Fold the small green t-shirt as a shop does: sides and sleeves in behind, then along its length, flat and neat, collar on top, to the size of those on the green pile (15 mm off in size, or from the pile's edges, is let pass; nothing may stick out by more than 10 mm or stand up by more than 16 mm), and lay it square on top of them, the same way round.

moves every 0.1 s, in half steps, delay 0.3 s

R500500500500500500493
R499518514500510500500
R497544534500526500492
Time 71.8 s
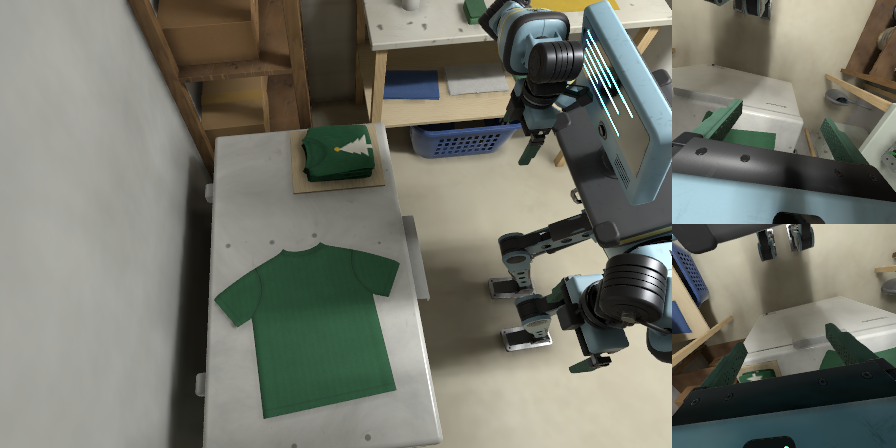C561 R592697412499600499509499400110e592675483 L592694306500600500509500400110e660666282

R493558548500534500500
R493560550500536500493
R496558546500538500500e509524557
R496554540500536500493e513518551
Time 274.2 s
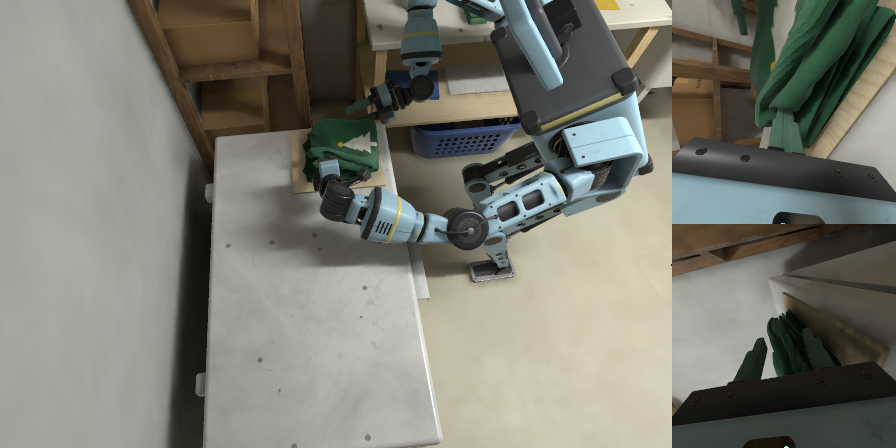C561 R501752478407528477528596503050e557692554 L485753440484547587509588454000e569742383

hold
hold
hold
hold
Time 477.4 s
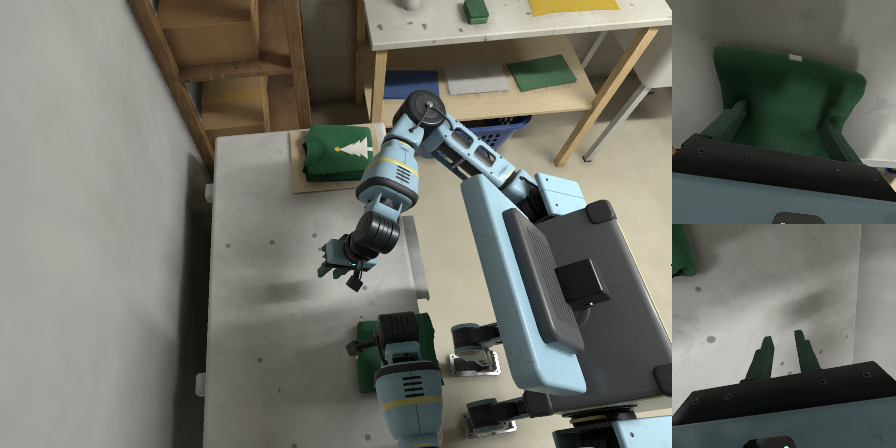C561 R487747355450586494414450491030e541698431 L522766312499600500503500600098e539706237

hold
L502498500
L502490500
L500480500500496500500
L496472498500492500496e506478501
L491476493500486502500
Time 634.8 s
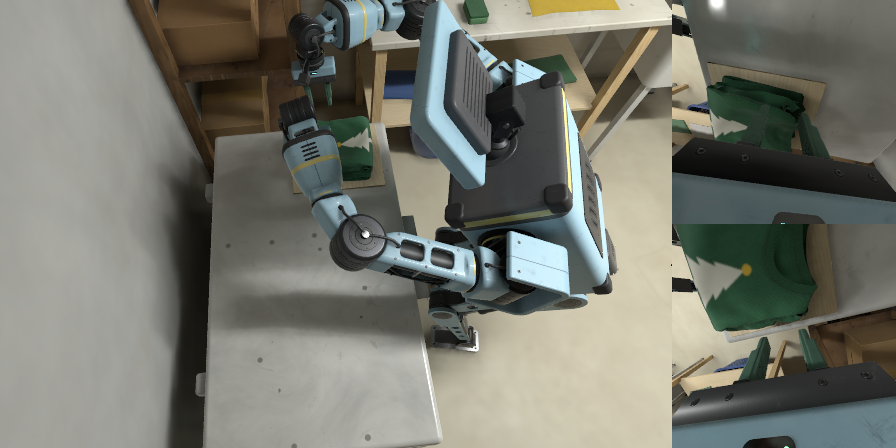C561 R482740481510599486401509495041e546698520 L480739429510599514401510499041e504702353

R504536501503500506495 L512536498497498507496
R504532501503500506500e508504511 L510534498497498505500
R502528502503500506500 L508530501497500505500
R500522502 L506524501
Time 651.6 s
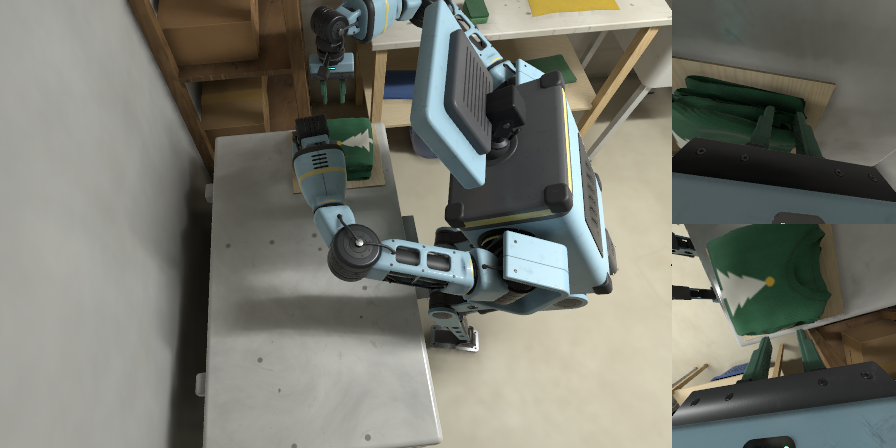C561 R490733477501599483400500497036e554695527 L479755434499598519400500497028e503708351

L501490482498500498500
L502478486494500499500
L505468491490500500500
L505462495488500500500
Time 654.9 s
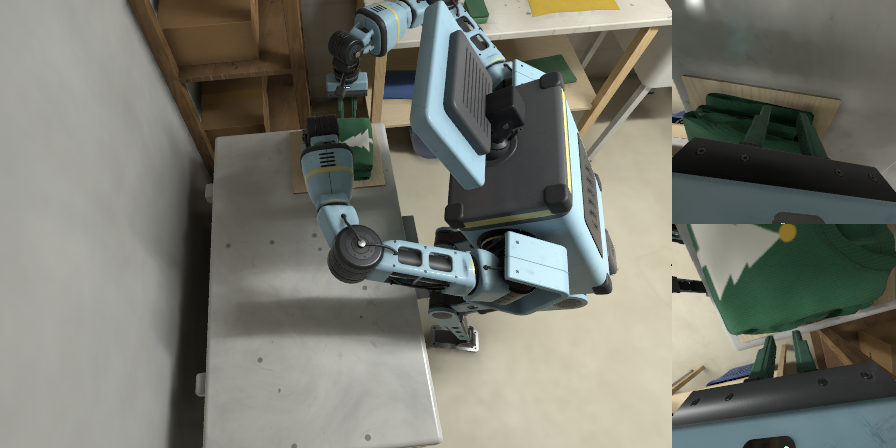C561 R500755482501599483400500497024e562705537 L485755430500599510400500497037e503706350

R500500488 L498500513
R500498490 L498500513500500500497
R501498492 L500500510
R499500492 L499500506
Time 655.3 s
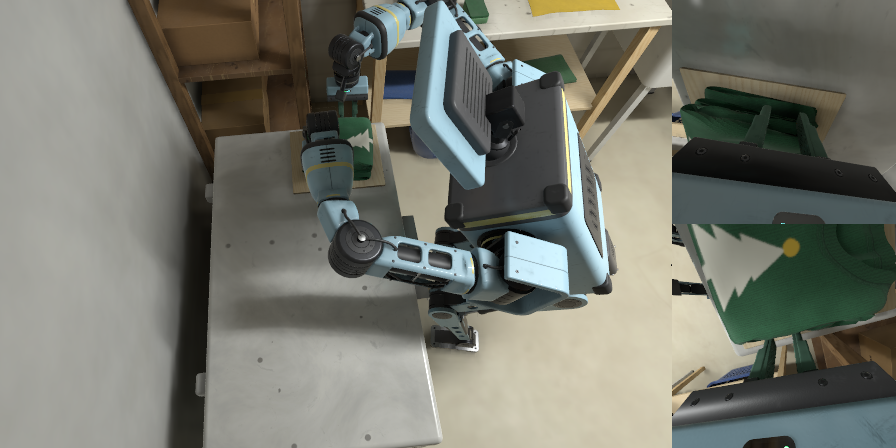C561 R500755479501599483400500497024e561705536 L485755433500599510400500497037e503706353

L501500504
L500500500
R501500504 L499500496
R499500508 L501500492500500500503
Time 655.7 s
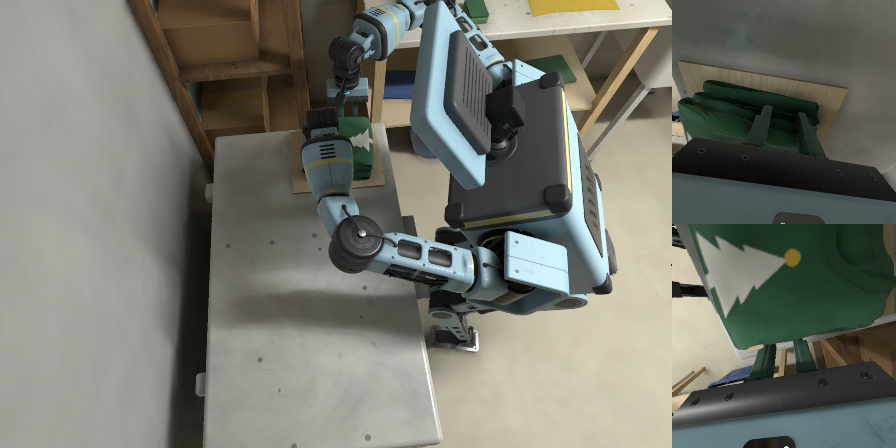C561 R500755477500599483400500497024e560704535 L485755435500599510400500497034e504706355

R500500514 L502500486e500494486
R499500518 L501500482e500494478
R500500522 L500500478500500500497e500494476
R500498524500500500505 L500500478e498498480
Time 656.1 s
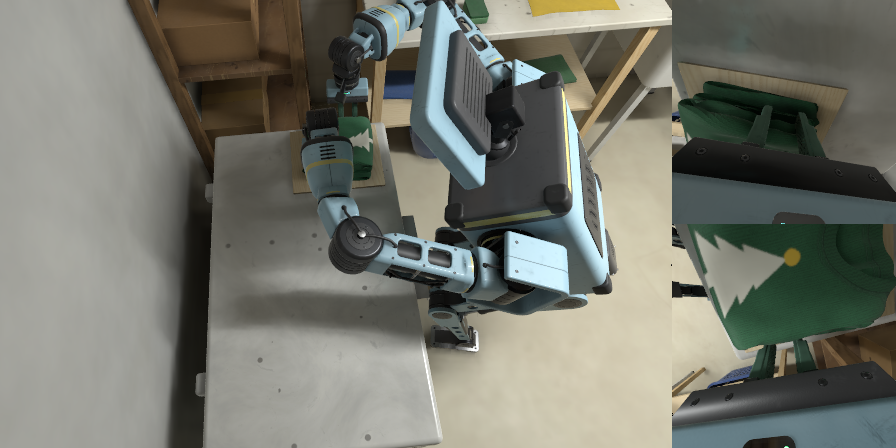C561 R500755478500599483400500497024e560704536 L485755435500599510400500497037e503706354

R499490518 L501490484498500500505
R498482511502500500505 L502480487498500500508
R497472505504500499500 L503470491498500498500
R494466501504500499505 L505466495496500499500
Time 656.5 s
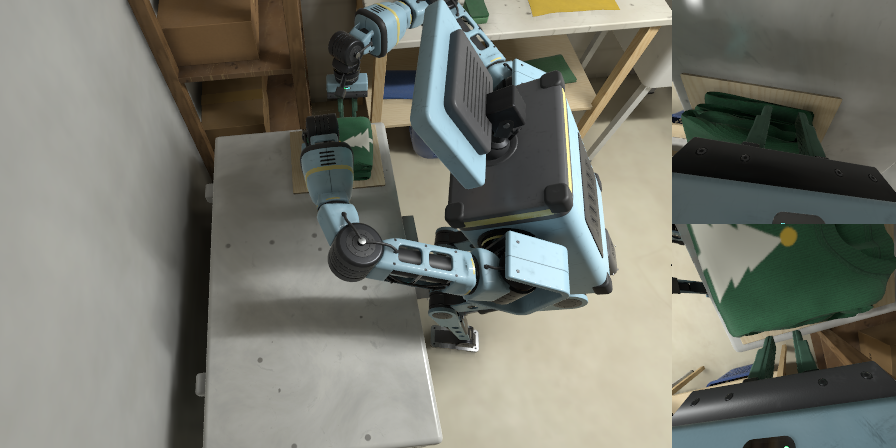C561 R500754483500599483400500497029e563705538 L485755430500599510400500497034e503705349

R494462499504500499500 L506460501496500501500
R493460497504500501505 L509460506496500501505
R493462493504500501500 L510462510494500499500
R492466489506500499506 L511464514494500499503
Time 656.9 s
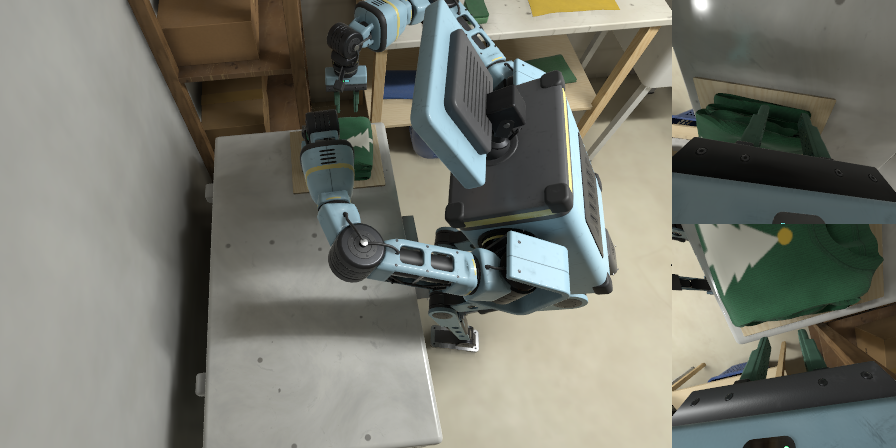C561 R499749484501599485400500497039e562703536 L486749428500600508400500497042e504702349

R492472487e489478482 L509472515
R494478487502500500500e493480485 L509478515498500500500e511478518
R497488492 L505488507e506488511
Le503494504
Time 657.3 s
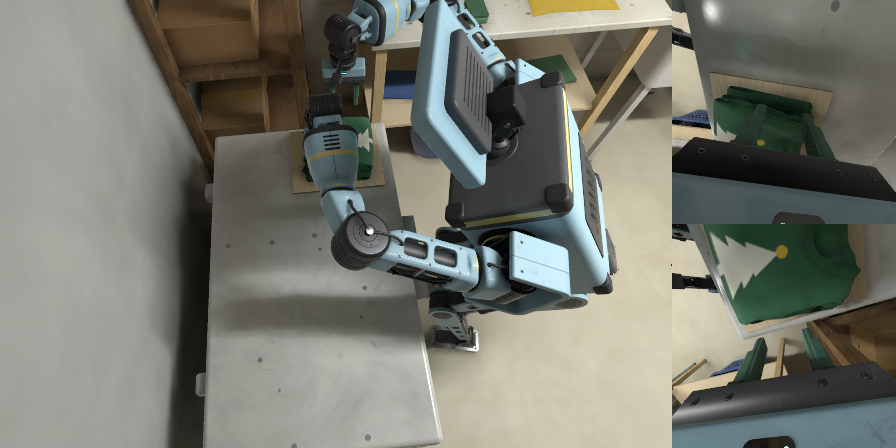C561 R497740483501599488400500497050e560699533 L488740430500600504400500497050e506698354

hold
hold
R502494502500500502508 L501494496500500502508
R503488504500500502516 L503488491500500502516
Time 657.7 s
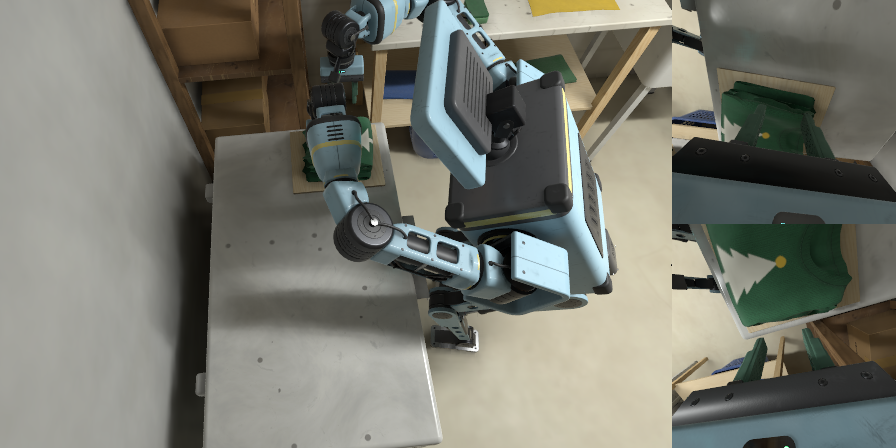C561 R497737481501599489400500497050e559696531 L489737432500600503400500497050e507695356

R505480503501500504500 L508480486498500502500
R507474503501500504508 L509474484499500504508
R509470505501500504500 L511470480501500506500
R509468505499500504508 L512470478501500504508
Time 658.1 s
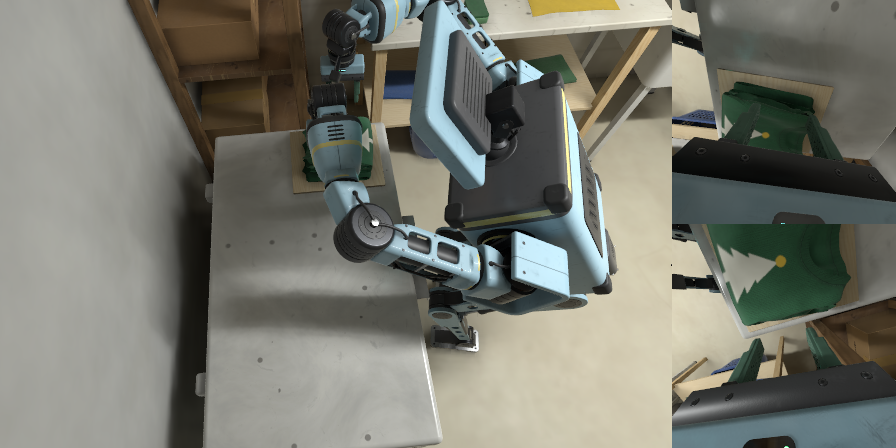C561 R497736481500599489400500497066e559696531 L489736431499600504400499497066e507694355

R509470505499500504500 L510470478499500504500
R507472505501502504508 L509472482499500504508
R507478503501502504500 L508480486
R504486501 L506486489500500502500
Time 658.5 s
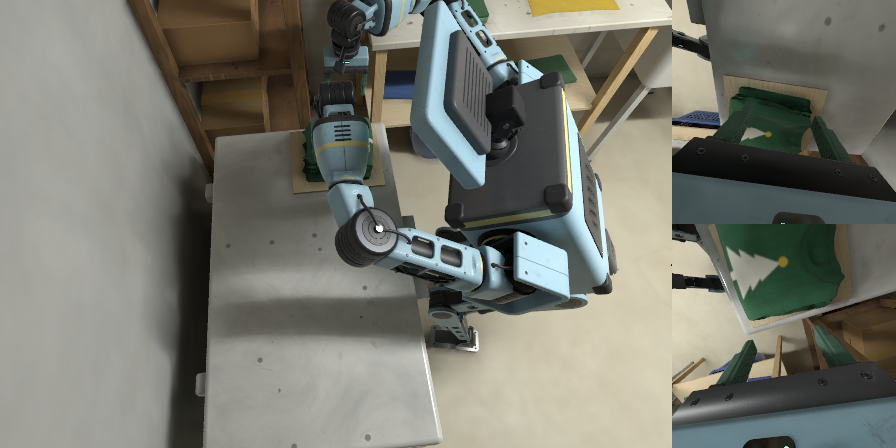C561 R499730482496599489400496498082e562694532 L492730427496600504400496497082e509691351

R500494502 L503492493
hold
R500500500
hold
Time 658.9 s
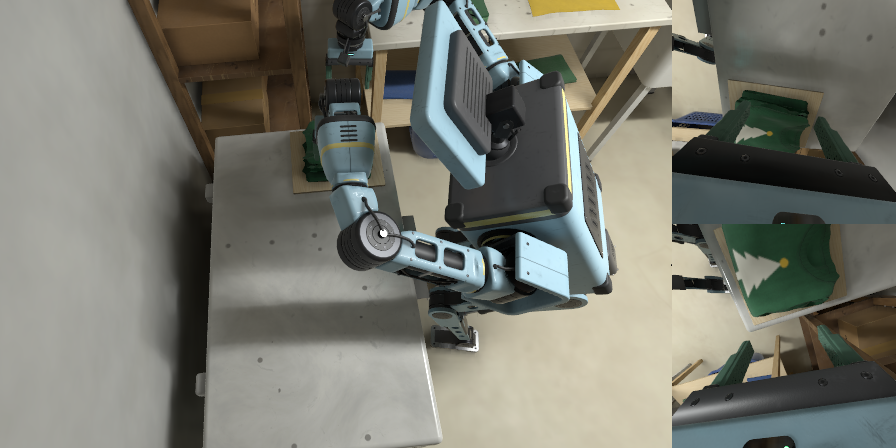C561 R500725483494599489400494498090e563692533 L494725423493600504400493497090e510688347

R500502498500500500493 L501502504500500500496
R499508492498500500500 L500506514502500500500
R497516484496498499491 L501512526504500497496
R497522480495498495500 L500518536506500497500
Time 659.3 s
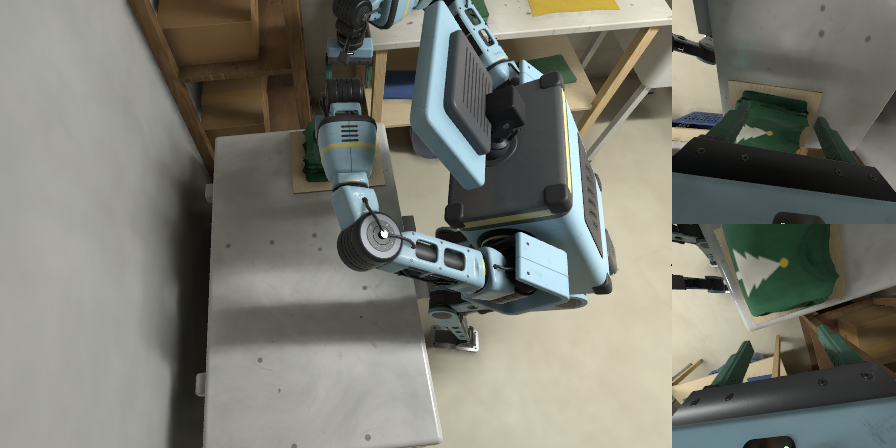C561 R500725483494599489400494498090e563692533 L494725423493600503400493497090e510688347

R496526476495500495493 L501522540508500497496
R495530474493500495500e489504494 L503528540509500494500e495514519
R497534474493500495493 L503532540511500494496
R500536478493500495500 L504534536509502496500
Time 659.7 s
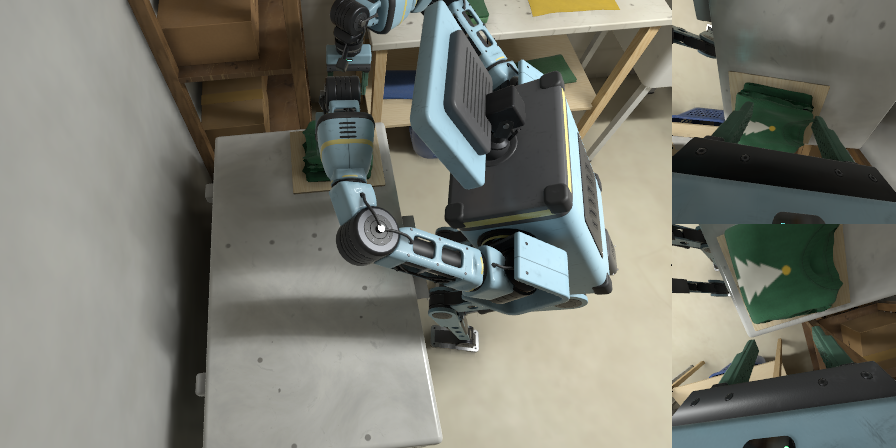C561 R499729479496599487400496498070e562694532 L494728430495600507400495497078e509690351

R500538480493498495493 L505536530509502496496
R501534484 L504538524508500497500
R502532486496500499493 L503538518508500499496
R502528489 L504534511
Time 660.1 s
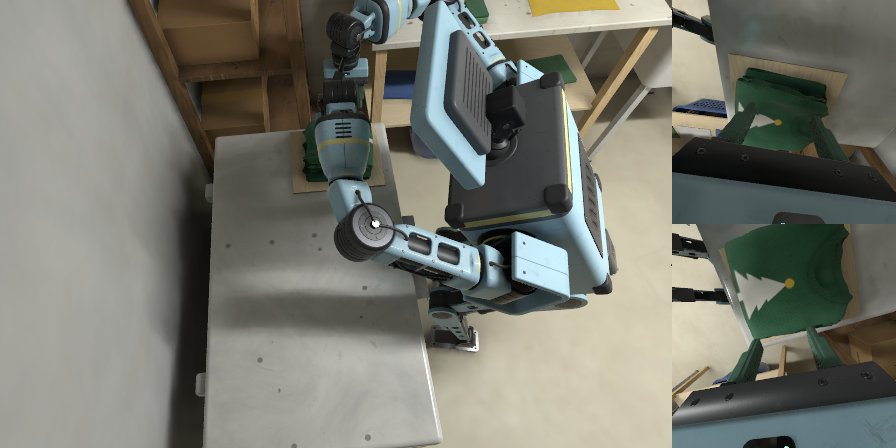C561 R499736474500598481400500498056e559696531 L495735438498599514400499497070e508694355

R501524494498500500500 L503528506504500499500
R502524498 L503526504
R500526500 L500526502
R500524500 L500524500e498506498
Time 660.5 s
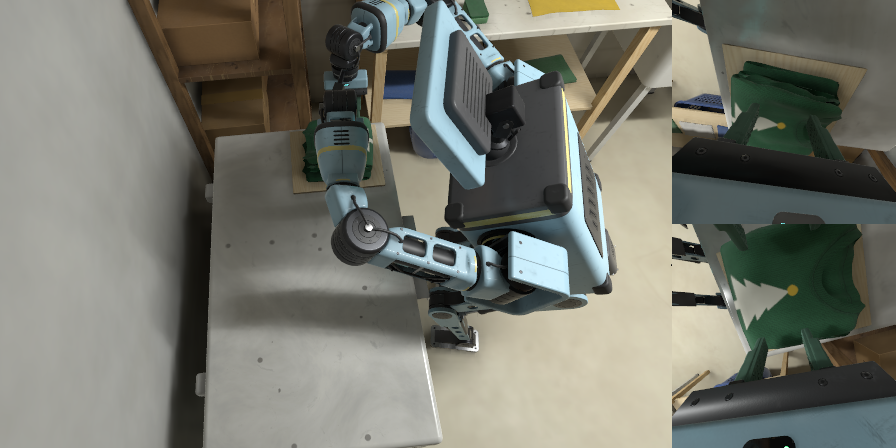C561 R499743471501598479400500497048e558699532 L495743441500598518400500498066e506699356

R500522500 L500522500e499502496
R500520500 L500520500
R500518500 L500518500
R500514500 L500514498
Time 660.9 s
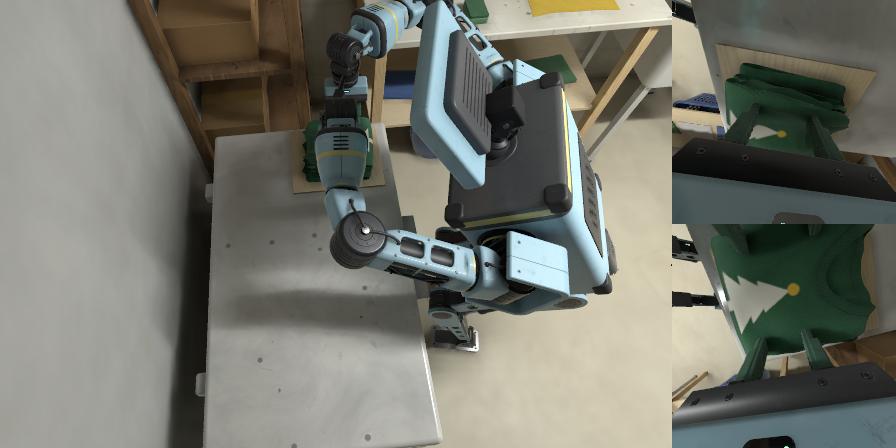C561 R499748471501598479400500497048e558702533 L495748442500598519400500497066e505702355

R500510500 L500510500
L500506500
hold
R500496500 L500496500
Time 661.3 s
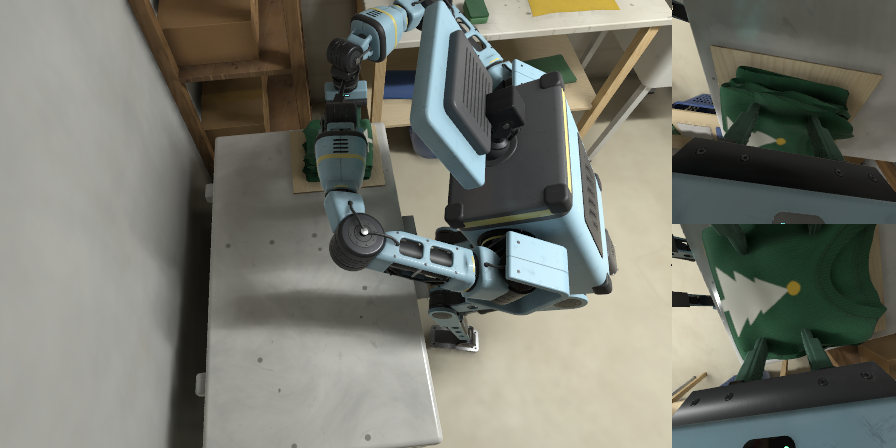C561 R499752471501598479400500497048e557703533 L496752442500598519400500497066e504704355

R500490500 L500490500
R500482500 L500482500
R500474500e506480497 L500474500
R500468500e503480495 L500468500
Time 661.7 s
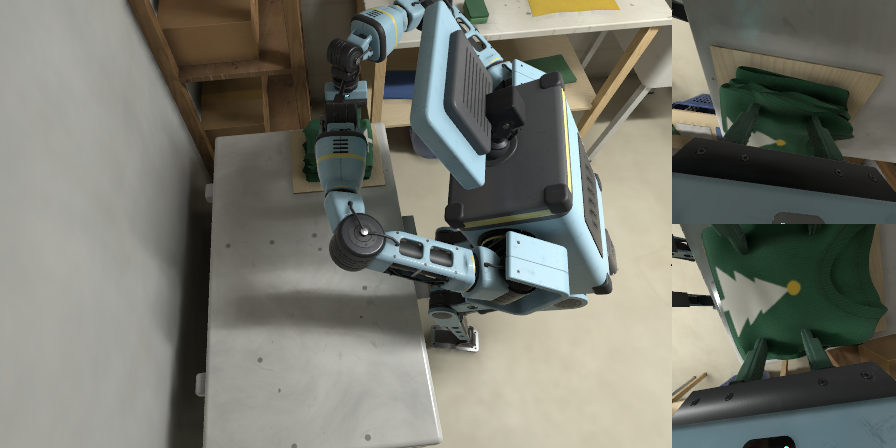C561 R499752471501598479400500497048e557703533 L496752442500598519400500497066e504704355

R500464500500500500507 L500464500500500500504
R498470502 L500468498
R499476504502500500508 L499474496498500500504
R499474506 L499470492496500501500
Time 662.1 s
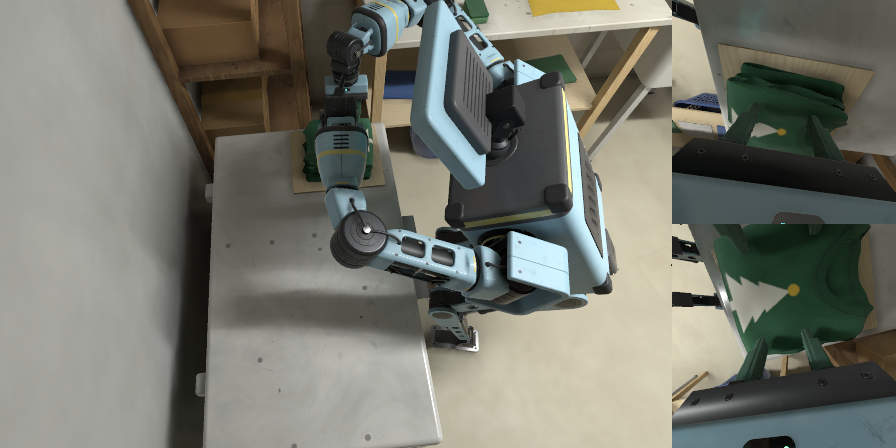C561 R499746471501598479400500497048e558700533 L496746442500598519400500497066e505701355

R500468510502500502506 L498462486494500501504
R500464514505500503500 L498458480492500501500
R499462518507500503508 L497460472491500504504
R500462522507502505500 L496462464489500506500e512470486
